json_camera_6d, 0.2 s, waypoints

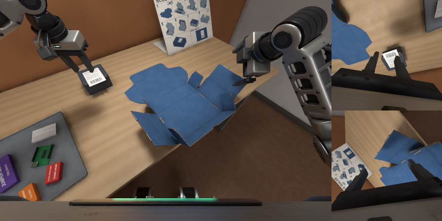R 256 -156 458, 0 0 100, 0 100 0, 110. L -289 -148 445, 0 42 91, -100 0 0, 43. Base. Head 0 55. Camera 478, 0 -57 -82
{"right": {"position": [0.256, -0.156, 0.458], "rotation": [1.000, -0.003, 0.003, 0.003, 1.000, -0.002], "gripper": 0.110}, "left": {"position": [-0.289, -0.148, 0.445], "rotation": [0.000, 0.908, -0.420, -1.000, 0.001, 0.003], "gripper": 0.043}, "base": [0.000, 0.000, 0.000], "head": [0.001, 0.959]}

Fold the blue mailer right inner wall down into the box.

{"right": {"position": [0.255, -0.156, 0.458], "rotation": [1.000, -0.004, 0.002, 0.004, 1.000, -0.003], "gripper": 0.110}, "left": {"position": [-0.290, -0.147, 0.445], "rotation": [0.000, 0.908, -0.419, -1.000, 0.002, 0.004], "gripper": 0.043}, "base": [0.000, 0.000, -0.016], "head": [0.001, 0.957]}
